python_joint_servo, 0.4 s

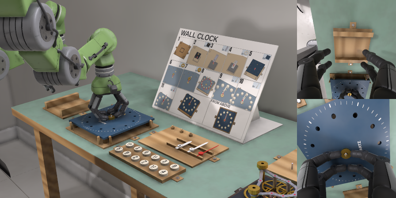R joints -35 9 24 61 142 115 13, 453 63 24, 0 0 -100, -96 27 0, 18, tips 18 -18 131, 18 16 131, -18 9 128, -18 -8 128. L joints 17 3 5 106 116 153 -81, 426 306 93, 0 0 -100, 100 0 0, 80, tips 18 48 147, 18 -48 147, -18 -48 146, -18 48 146. Torso joints 821. Base. Camera -297 -1075 588, 59 73 -35, 76 -64 -6
right.servo_j([-0.611, 0.154, 0.418, 1.060, 2.476, 2.001, 0.221])
right.gripper.move(0.018)
right.move_thumb(0.018, -0.018, 0.131)
right.move_index(0.018, 0.016, 0.131)
right.move_middle(-0.018, 0.009, 0.128)
right.move_ring(-0.018, -0.008, 0.128)
left.servo_j([0.300, 0.049, 0.095, 1.856, 2.021, 2.664, -1.415])
left.gripper.move(0.080)
left.move_thumb(0.018, 0.048, 0.147)
left.move_index(0.018, -0.048, 0.147)
left.move_middle(-0.018, -0.048, 0.146)
left.move_ring(-0.018, 0.048, 0.146)
torso.move(0.821)
base.move(0.000, 0.000, 0.000)

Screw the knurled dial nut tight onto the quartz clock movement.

right.servo_j([-0.573, 0.200, 0.342, 1.097, 2.471, 2.015, 1.060])
right.gripper.move(0.003)
right.move_thumb(0.018, -0.013, 0.128)
right.move_index(0.018, 0.008, 0.128)
right.move_middle(-0.018, 0.011, 0.129)
left.servo_j([0.299, 0.048, 0.096, 1.857, 2.020, 2.666, -1.415])
